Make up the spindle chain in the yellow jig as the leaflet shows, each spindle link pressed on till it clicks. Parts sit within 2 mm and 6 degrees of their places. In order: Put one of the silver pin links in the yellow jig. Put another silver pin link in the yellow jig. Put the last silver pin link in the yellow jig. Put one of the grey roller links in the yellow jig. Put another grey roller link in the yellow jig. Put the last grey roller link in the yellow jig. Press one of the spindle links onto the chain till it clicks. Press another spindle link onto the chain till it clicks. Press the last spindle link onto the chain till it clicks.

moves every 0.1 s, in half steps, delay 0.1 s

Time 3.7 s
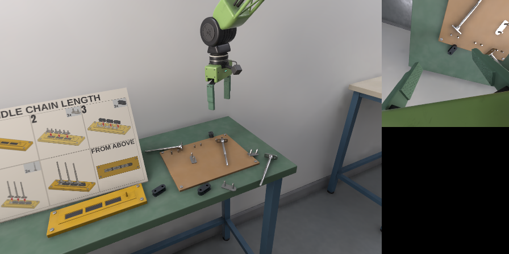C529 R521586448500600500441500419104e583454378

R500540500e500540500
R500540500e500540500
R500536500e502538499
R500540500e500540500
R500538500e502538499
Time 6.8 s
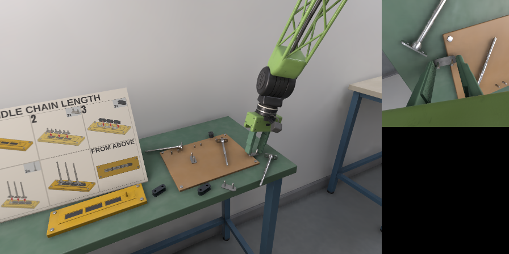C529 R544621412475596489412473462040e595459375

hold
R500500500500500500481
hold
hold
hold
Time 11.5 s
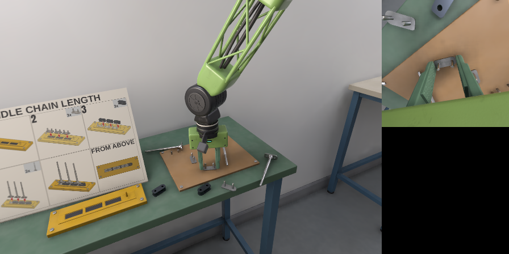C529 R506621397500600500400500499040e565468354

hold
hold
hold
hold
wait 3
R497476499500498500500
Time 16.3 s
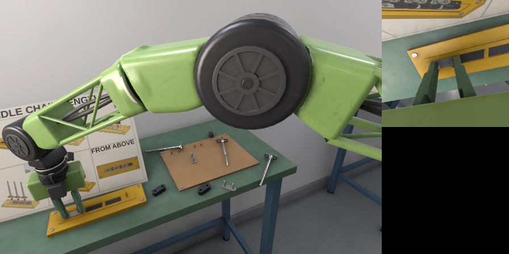C529 R413620357500600500593500538030e518521324

R500500500500500500508
hold
hold
R500496500
R503478501
R511458505500502500500
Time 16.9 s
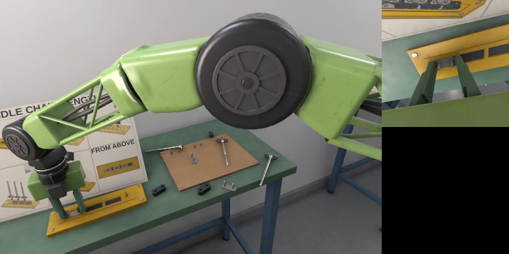C529 R413619357500600500593500538038e518520323

R539454515500514500500
R570466528500530500500
R592480537500546500500
R602490540500558500508
R608496543500566500500
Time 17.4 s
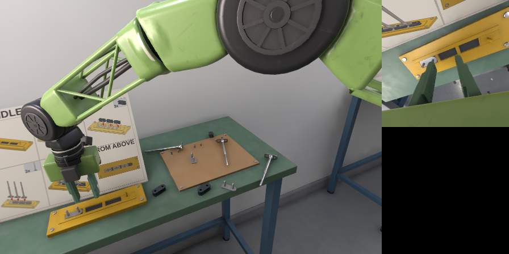C529 R426611362500600500598500518038e527503326

R611496546499568498500
R610500551499568498500
R606500556500568500500
R601498564500568500500
R597498572499568498500
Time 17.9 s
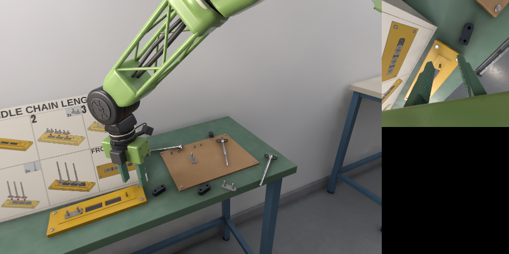C529 R455611375499600500590501457046e542482335

R591502578499568498500
R586498582500568500500
R582500582501566497500
R577502578501560497500
R568502568500546500500
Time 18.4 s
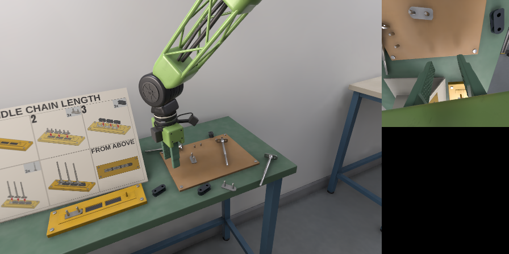C529 R479610396500600500548500412046e556474348

R558504557500534500500
R541512542500520500500
R526518528
R513512513
hold
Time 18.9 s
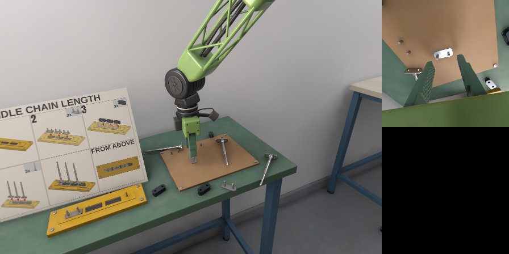C529 R493613410500600500522500402046e563473358

hold
R498514501502500499494
R498530504
R497538502
R498530501
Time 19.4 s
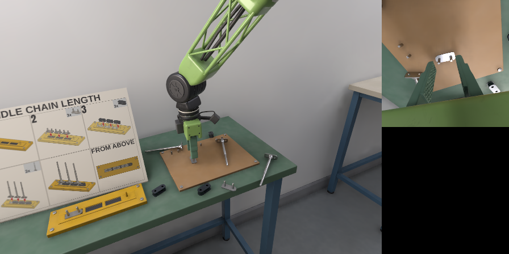C529 R493616410500600501522500403040e562475358

R500518500
hold
hold
R500500500500500500482
hold
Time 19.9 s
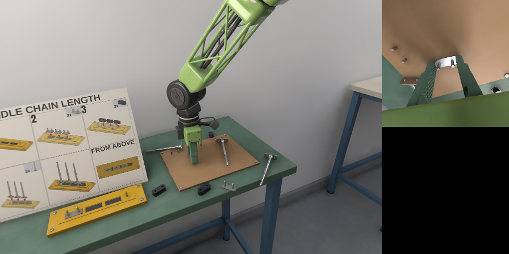C529 R493620410500600501522501403040e560478359

R500500500
hold
hold
hold
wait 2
R499476498
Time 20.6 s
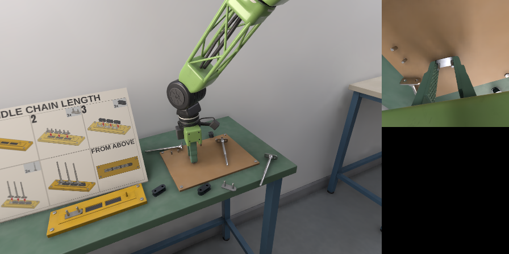C529 R493621410500600501522501403030e560478359

R493452490500504500500
R473446467500516500500
R450462444500532500500
R433480422500546500500
R425490413500558500500
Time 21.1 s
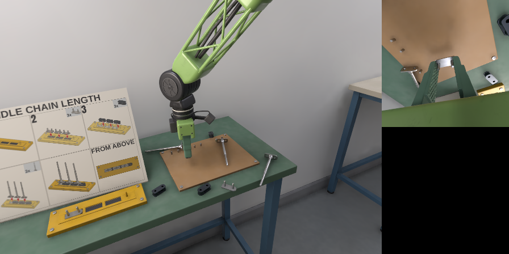C529 R486611402500600501506501400030e558473350

R415498410500564500500
R411500411500564500500
R404498418498564501500
R399502426498566501500
R391504436499566503500
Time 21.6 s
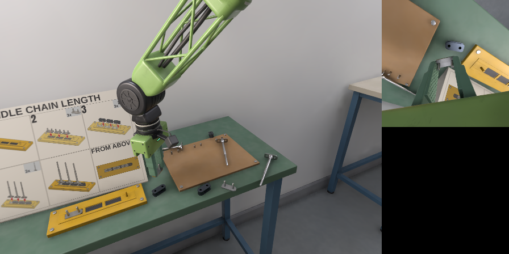C529 R465610381501600501455501411030e547478338

R387500444501564502500
R390502451500562500500
R396506457498558501500
R409510462499544503500
R424516469501528502500
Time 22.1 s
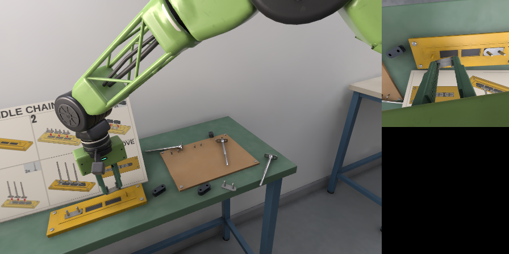C529 R433610365501600500411501454030e529499328

R452528482501514502500
R480536492
R497524499
hold
hold
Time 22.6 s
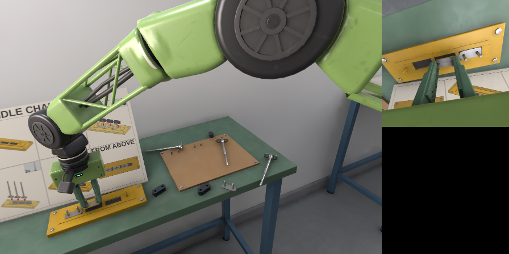C529 R425617362500600500407500462030e525507326

hold
hold
R500506500
R500510500
R500514500
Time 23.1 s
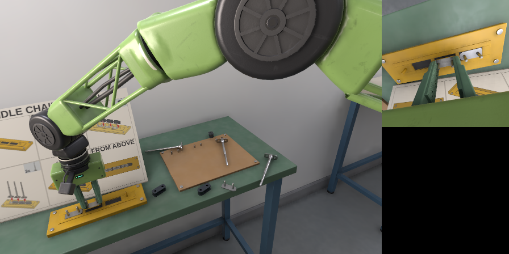C529 R425618362500600500408500462030e525507326

R500512500
R500508500
hold
hold
R500502500500500500510
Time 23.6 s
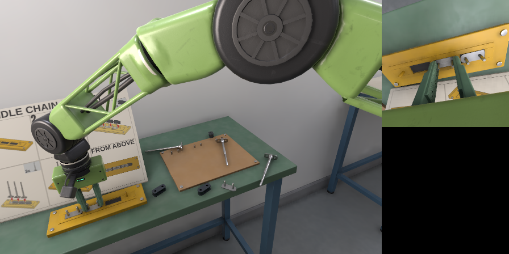C529 R425620362500600500408500462030e524508327

R500500500500500500508
hold
hold
R501488502
R504466502
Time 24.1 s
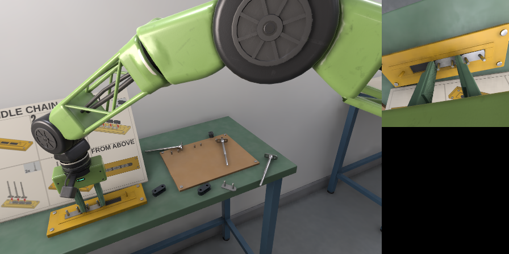C529 R425619362500600500408500462038e524508327

R529452504500506500500
R572458510500516500500
R605474516500526500508
R622486519500534500500
R628496518499538498500
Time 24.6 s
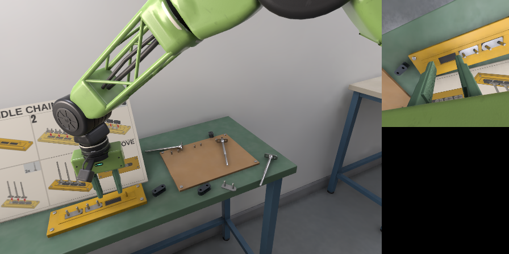C529 R441611364499600501403500475043e533492328

R633498519499540498500
R633498519499540498500
R633500521500540500500
R632500520499540498500
R633500519499540498500
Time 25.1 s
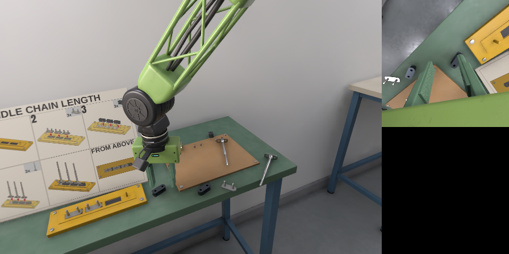C529 R476611369499600500401499512046e551469332

R630500518501540497500
R628500518501538497500
R616502518499532498500
R602508515499526498500
R577516511499518498500
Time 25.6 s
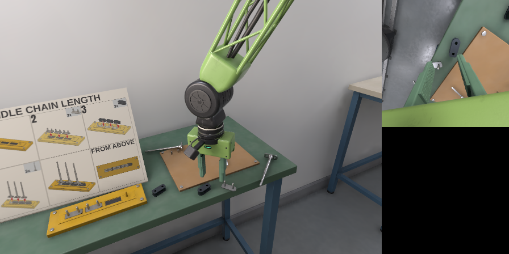C529 R510611374500600500410500544046e568455337

R548524506
R525522505502502499500
R508512502
hold
R500500500
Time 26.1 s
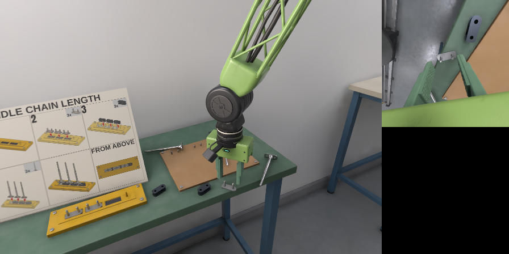C529 R519615375500600501413500549046e571454341

hold
R499508503500500500494
R498524504
R496536505
R497536502
R500526500
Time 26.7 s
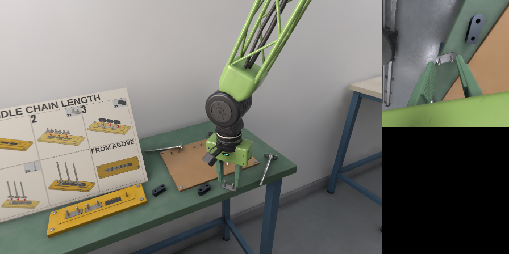C529 R518619376500600500413500549040e569457343

R500512500
hold
R500500500500500500482
hold
hold
hold
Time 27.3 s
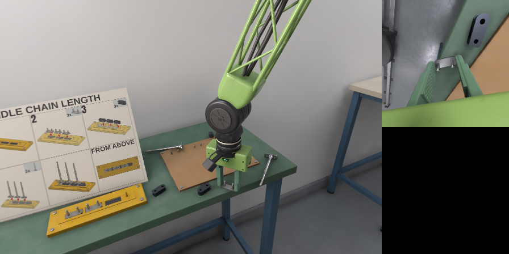C529 R518623376500600501413500549040e567460344

hold
hold
hold
hold
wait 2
R500478500
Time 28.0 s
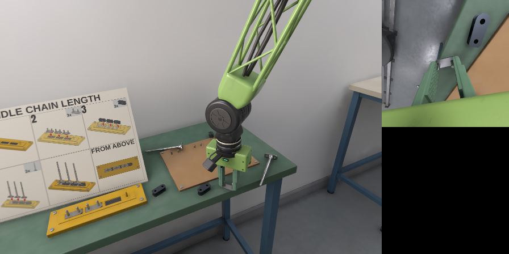C529 R518623376500600501413500549030e567460344

R493454500500498500500
R465442495500490500500
R432448493500480500500
R405468487499470498500
R389484486500462500500
